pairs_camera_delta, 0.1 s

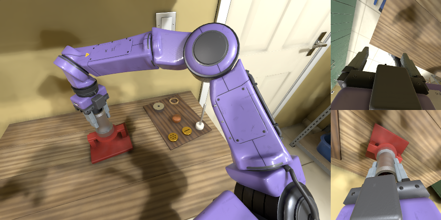R -233 32 530, 0 72 69, -50 60 -62, 45. L -542 223 237, 0 72 70, 82 -40 41, 94. Base. Head -35 44. Camera 542, 0 -72 -70

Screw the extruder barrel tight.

R: position x=+0 y=+0 z=+0 rotation rx=+0.0 ry=+28.4 rz=+27.4 grip=-10 | L: position x=+0 y=+0 z=+0 | base forward=+0 left=+0 turn_left=+0.0
